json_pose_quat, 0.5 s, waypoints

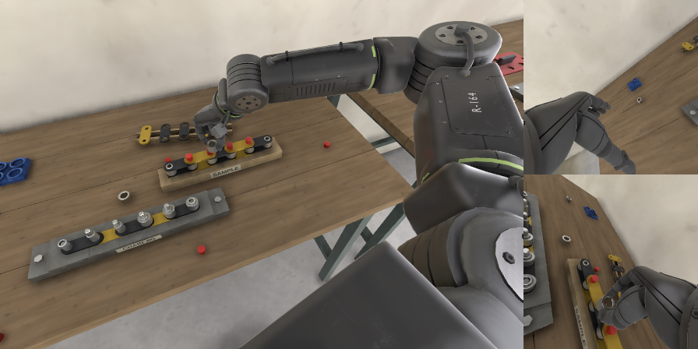R 524 -171 110, 0 -1 -100, 90 43 0, 11, tips 12 23 104, 13 57 105, 5 37 55, -9 35 48, -18 34 44. L 476 401 302, 0 0 -100, -100 0 0, 81, tips 13 10 103, 18 -89 104, 3 -90 105, -11 -90 102, -24 -88 86. Base. Head -33 51. Camera 117 -41 516, 52 -34 -78, -54 -84 0
{"right": {"position": [0.524, -0.171, 0.110], "rotation": [0.002, 0.532, 0.847, -0.003], "gripper": 0.011, "thumb": [0.012, 0.023, 0.104], "index": [0.013, 0.057, 0.105], "middle": [0.005, 0.037, 0.055], "ring": [-0.009, 0.035, 0.048], "little": [-0.018, 0.034, 0.044]}, "left": {"position": [0.476, 0.401, 0.302], "rotation": [0.001, 0.707, -0.707, -0.001], "gripper": 0.081, "thumb": [0.013, 0.010, 0.103], "index": [0.018, -0.089, 0.104], "middle": [0.003, -0.090, 0.105], "ring": [-0.011, -0.090, 0.102], "little": [-0.024, -0.088, 0.086]}, "base": [0.000, 0.000, 0.000], "head": [-0.574, 0.895]}

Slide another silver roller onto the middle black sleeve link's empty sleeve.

{"right": {"position": [0.490, 0.019, 0.105], "rotation": [-0.001, 0.437, 0.900, 0.001], "gripper": 0.000, "thumb": [0.013, 0.029, 0.103], "index": [0.014, 0.050, 0.104], "ring": [-0.008, 0.035, 0.049], "little": [-0.017, 0.034, 0.045]}, "left": {"rotation": [0.001, 0.707, -0.707, 0.000]}}
